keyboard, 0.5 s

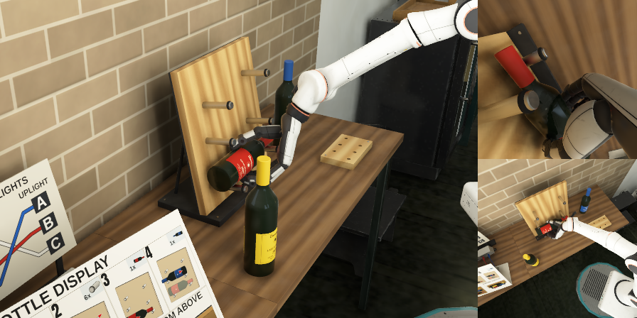R 22 770 1452, -94 35 -2, 35 92 -19, 67, tips 20 25 176, 30 112 178, 6 114 179, -18 112 173, -39 108 155. Base. Camera 897, 1 47 88, 100 -2 0

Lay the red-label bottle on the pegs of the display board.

> a1 r1 w1 z6 thumb 0 -25 4 index 1 19 2 middle 0 15 2 ring 0 8 0 little 0 3 0
